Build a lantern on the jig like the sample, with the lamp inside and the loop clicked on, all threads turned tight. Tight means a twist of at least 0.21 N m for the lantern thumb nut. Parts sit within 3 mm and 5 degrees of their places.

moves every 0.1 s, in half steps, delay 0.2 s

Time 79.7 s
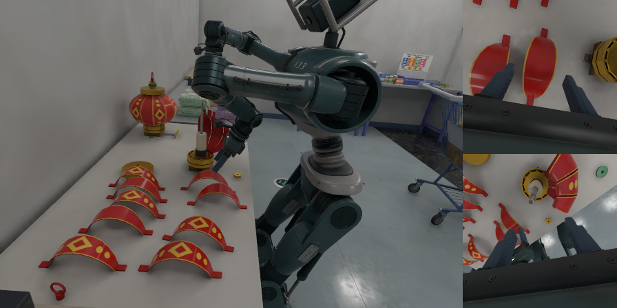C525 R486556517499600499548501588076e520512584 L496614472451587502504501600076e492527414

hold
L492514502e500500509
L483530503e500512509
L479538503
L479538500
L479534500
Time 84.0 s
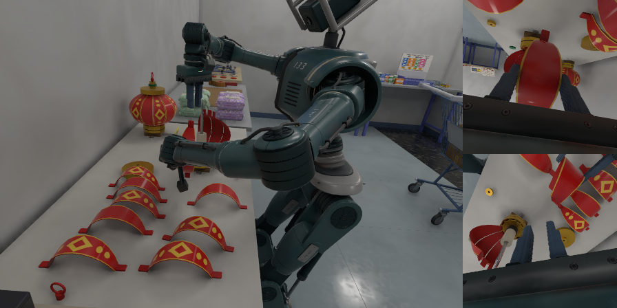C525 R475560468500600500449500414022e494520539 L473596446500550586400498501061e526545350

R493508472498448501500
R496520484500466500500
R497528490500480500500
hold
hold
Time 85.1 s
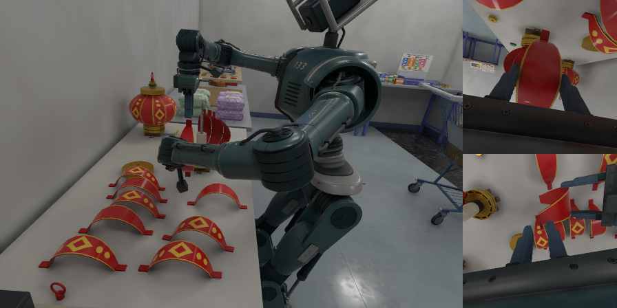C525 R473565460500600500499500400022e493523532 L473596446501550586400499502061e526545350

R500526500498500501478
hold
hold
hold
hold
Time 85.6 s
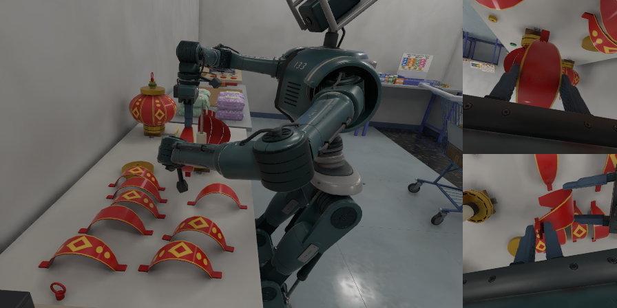C525 R473572460500600499499499400003e492526533 L473596446501550586400499502061e526545350

hold
L502500499502500499515
hold
R500500500
hold
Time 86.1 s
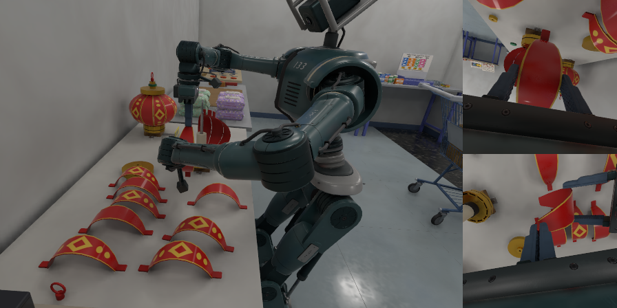C525 R473572460500600499499499400002e492526533 L473596446501550587400499502076e526545350

R499500507500502500500 L499496494
R499500526500506500500 L499486473498500501500
R496500541500516500500 L496480464496500505500
R492500548500526500500 L490484474492504514500
R488500553502542499500e508494543 L481496495487508526500
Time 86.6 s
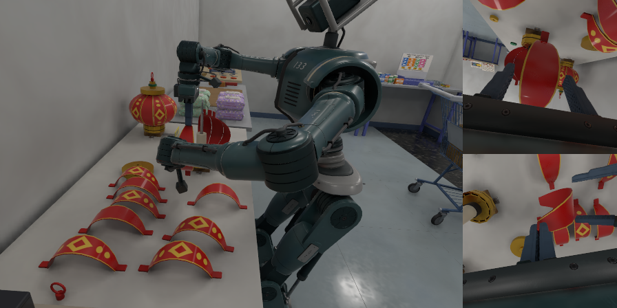C525 R472572465499600499493499400002e493527538 L473593441500551586400498501076e528543348

R481502573502562499500e514494557 L469510515479512537500
R477500586500574500500e519498570 L462520531472518548500e459478525
R478500583499572498500e521502566 L454524540462524556500e443470541
R483500572499562498500 L451522539461526557492
R486502561500552500500 L459520532466522546500
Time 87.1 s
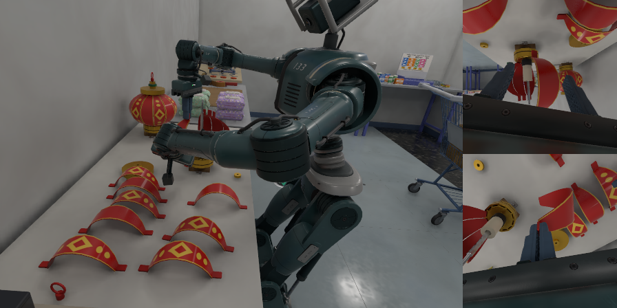C525 R467572483500600499443499418002e497526553 L464596445490566574408465519076e521539353

R484500562500554500500 L465516527470520540500
R480500575500568500500 L465516527469520538500
R477500586500574500500 L460518531463526539500
R480500578500566500500 L453522535453532543500e444464575
R483500564500556500500 L453520535452532541500
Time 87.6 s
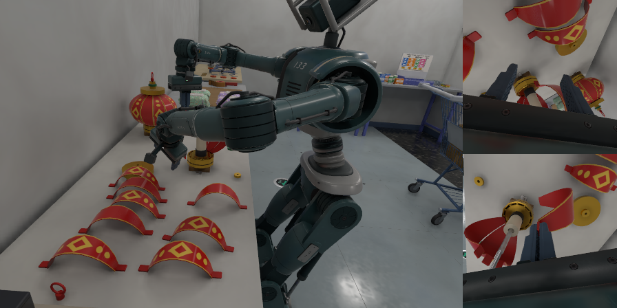C525 R462572504500600499406499467002e503527566 L453601455475581552438445556068e509533365

R483500560502554499500 L461516529459528532500
R483500567502558499500 L467514523464526525500
R481500580500568500500 L464514525459528525500
R480502582501572502500 L459518532450532526500
R483502567501558502500 L454518537444536527500e470484609
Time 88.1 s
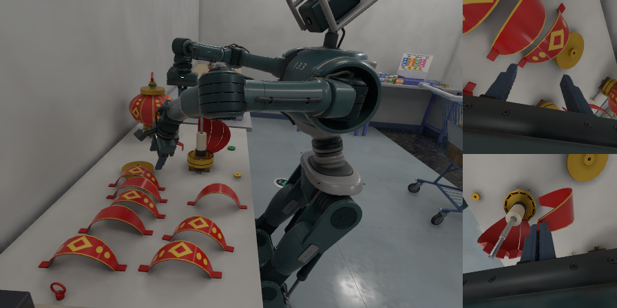C525 R457572523500600499403500522002e509527575 L442606462462588528472460587068e498527384

R498504540500542500500 L455516534447536523500e476488612
R520506516500530500500 L463512528455530518500
R539510496500520500500 L471516518467520511500
R549510481500510500500 L472528511479514507500
R543510478500504500500e509494508 L474532508486508503500
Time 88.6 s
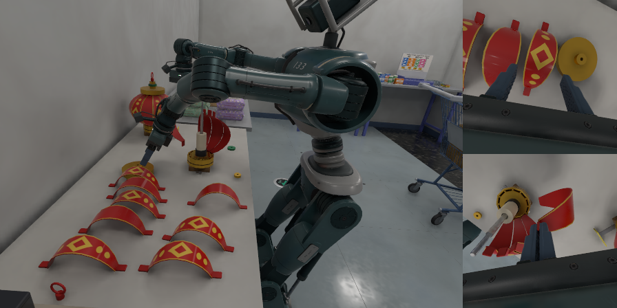C525 R459574530499600500414500551002e514528581 L433609469452587505500495600068e492526408

R523506485e505494504 L484522504
hold
hold
hold
R509500495 L493514499
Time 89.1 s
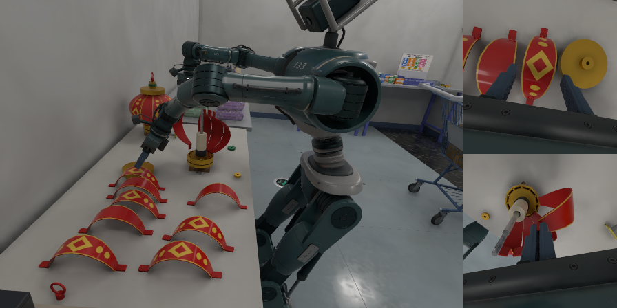C525 R465575527499600500415500552002e516528583 L429614470450587501504501600068e492530414

R515500489 L485528502501500502500
R513504490 L479538503
R505508497499500498500 L479536503
R502518499 L479534500
R500524500 L482530501
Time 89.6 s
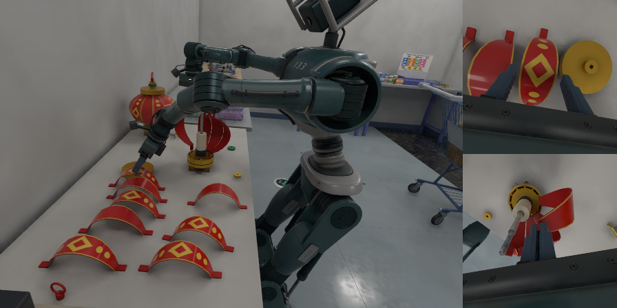C525 R467576525500600499415500552002e516528583 L426620471450586501504501600068e492537417

R500528500
R502528499 L496506500
R502516499 L500500500
hold
R500500500
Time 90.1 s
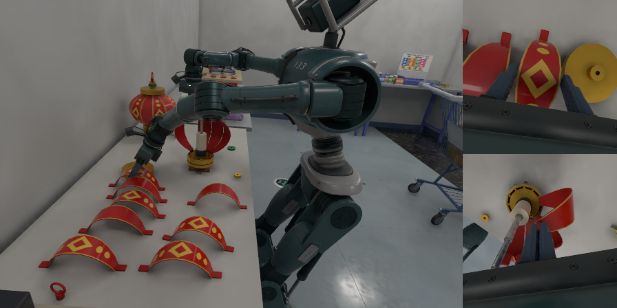C525 R467582525499600500415500552002e516531583 L423624471450586501504501600068e493541419

hold
R500500500500500500512 L500500500500500500490
hold
hold
hold
L500496500
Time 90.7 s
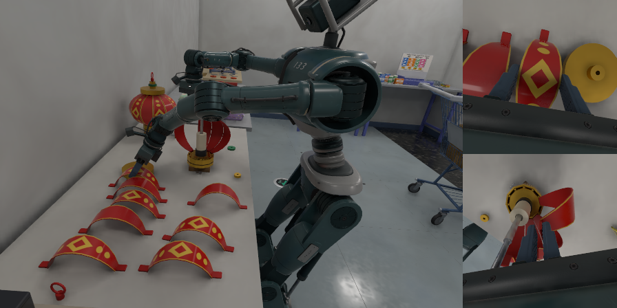C525 R467582525499600500415500552014e516531583 L423624471450586501504501600061e493541419

L500476500500500500496
R500496500 L503454501502498499500e496462489
R500474500 L516444505510494497500
R501452497500498500500 L529446507518488495500
R501450486500486500500 L540462510526484492500
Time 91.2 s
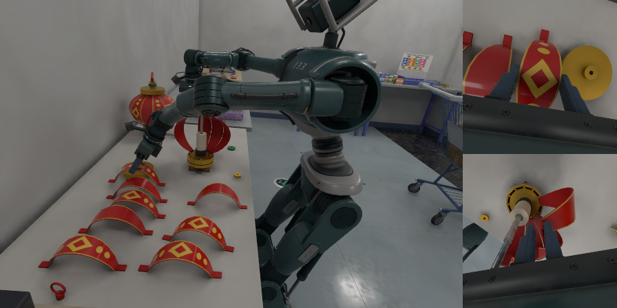C525 R467580525500600500415500552014e516530583 L424617471450587503502498600061e492534416

R502462471500474500500 L545480511531482490500
R503474452500456500500e487492489 L561488511541474484500e504490438
R505482435500440500500e468486463 L574486509552466478500e505494424
R505484419502426499500 L574484504554464474500
R507484414502422499508 L564484496549468473500
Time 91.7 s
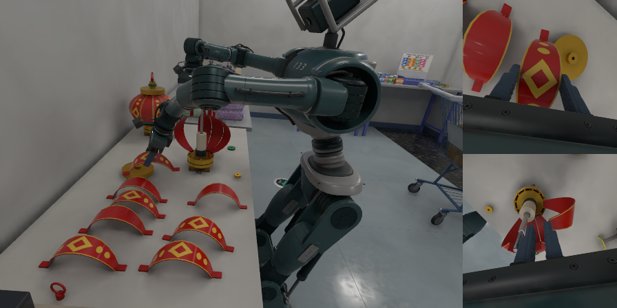C525 R468570514500600499402500518014e511526578 L441610474459588525475463589061e493530401

R505488428500434500500 L551488492539474476500
R504490442500446500500 L541488491533478477500
R504488438500440500500 L545486486537474472500
R506484421500426500500 L553484477544470464500e535518420
R507484418500426500500 L554482470545470458500e542518419
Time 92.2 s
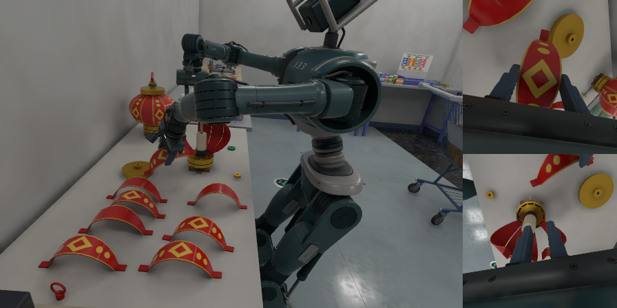C525 R470567498500600500406500465022e502524565 L453606472470584545447446566061e498534382

R507486427500434500500 L550480470541472459500
R504490438497442499500 L539484476531478466500
R503490441498444501500 L530486476526482469500
R504488429500432500500 L530486464529482461500
R506484416500420500500 L535482448534478451500
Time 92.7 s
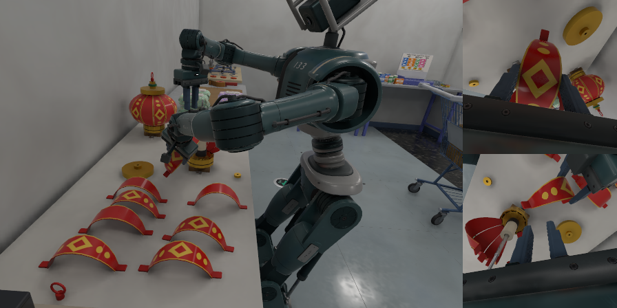C525 R471564479500600499442500419022e496522549 L464602465483573566418452532061e509539365

R507486423500428500500 L534478435538476444500
R506490441500446500500 L530474430537478443500
R502508462500464500500 L521478440530484451500
R501522477498476501500 L514484455521490463500
R500520488 L508492477512494480500
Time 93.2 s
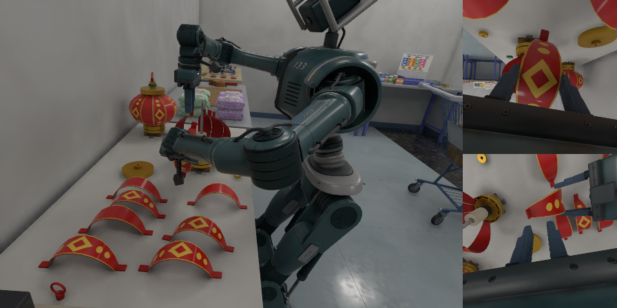C525 R473562461500600500496500400022e493521533 L472596448499553585400493503061e525547351

hold
R500502500500500500500
hold
hold
L500500500
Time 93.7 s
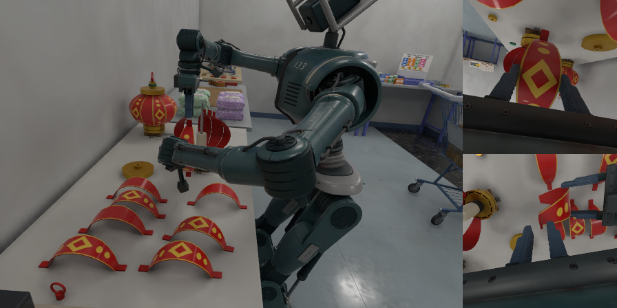C525 R473564460500600500499500400022e493523532 L473595446500550587400499501061e527548350

hold
R500508500
R499524498
R499534498
R499534498
R500524500502500499478
hold
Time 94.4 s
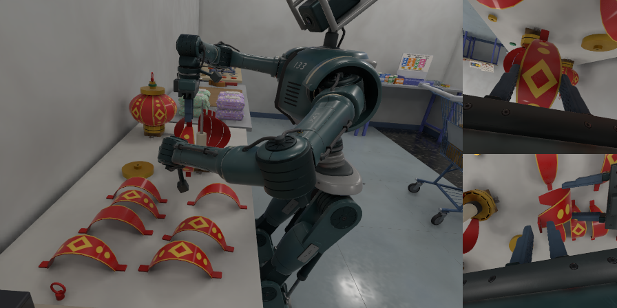C525 R473569460500600500499500400022e492525532 L473595446500550587400499501061e527548350

R500502500
hold
hold
hold
L500500500500500500515
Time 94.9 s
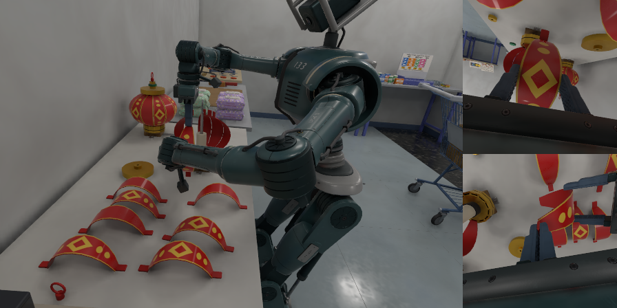C525 R473572460500600500499500400002e492526532 L473595446500550587400499501061e527548350

hold
hold
hold
hold
hold
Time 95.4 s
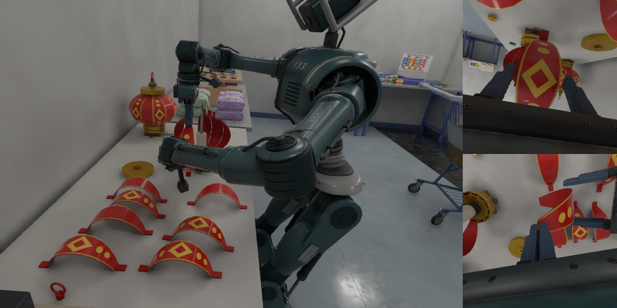C525 R473572460501600500499500400002e492526532 L473595446500550587400499501076e527548350

R497498511498504501500 L500494488
R492498527498508501500 L501484469498502501500
R483496539500516500500 L504480463495504507500
R474494540500524500500 L509488472488508516500
R459490549500540500500 L521502488480514530500
R442488569500556500500 L531514506471522542500e502474495
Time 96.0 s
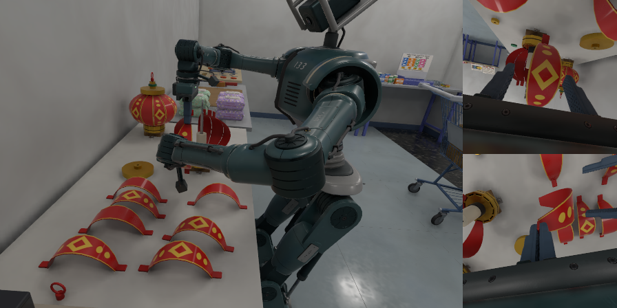C525 R470571467500600500488500401002e493526538 L474593440500554584400493504076e531545347

R433492588500568500500 L537522513464530550500e495470498
R431498598501570502500 L538524515461534549500
R440504593501564502500 L536522514463532544500
R455508576500548500500 L527518512470528536500
R468510562500536500500 L525516511468530532500
